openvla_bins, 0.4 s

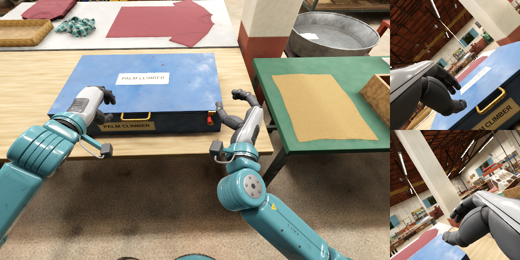R 82 -74 474, -44 -62 65, 84 -53 6, 32, tips 15 23 124, 21 71 125, 5 71 126. L -233 -58 521, 2 5 100, -2 100 -5, 24, tips 15 -27 124, 22 -66 125, 4 -66 125. Base. Head 0 52. Camera 588, 0 -61 -79

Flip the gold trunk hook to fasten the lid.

done
